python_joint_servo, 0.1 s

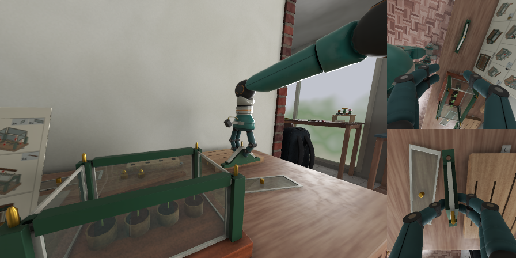R joints 95 62 -99 60 110 -75 11, 575 -392 87, 0 0 -100, 100 4 0, 16, tips 0 -16 144, 12 16 146, -12 17 146. L joints 115 89 -73 123 -57 100 77, 315 255 312, 0 0 -100, 97 26 0, 45, tips 0 32 146, 12 -31 147, -12 -31 147. Torso joints 482. Base. Head -22 8. Camera 194 -35 247, 92 -37 -14, -37 -93 0
right.servo_j([1.661, 1.090, -1.721, 1.042, 1.924, -1.316, 0.186])
right.gripper.move(0.016)
right.move_thumb(0.000, -0.016, 0.144)
right.move_index(0.012, 0.016, 0.146)
right.move_middle(-0.012, 0.017, 0.146)
left.servo_j([2.011, 1.557, -1.266, 2.150, -0.988, 1.741, 1.349])
left.gripper.move(0.045)
left.move_thumb(0.000, 0.032, 0.146)
left.move_index(0.012, -0.031, 0.147)
left.move_middle(-0.012, -0.031, 0.147)
torso.move(0.482)
base.move(0.000, 0.000, 0.000)
head.move(-0.382, 0.140)

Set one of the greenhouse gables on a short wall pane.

right.servo_j([1.741, 1.152, -1.711, 1.186, 1.920, -1.365, 0.128])
right.gripper.move(0.001)
right.move_thumb(0.000, 0.012, 0.129)
right.move_index(0.012, -0.008, 0.135)
right.move_middle(-0.012, -0.007, 0.136)
left.servo_j([2.007, 1.556, -1.268, 2.151, -0.989, 1.739, 1.348])
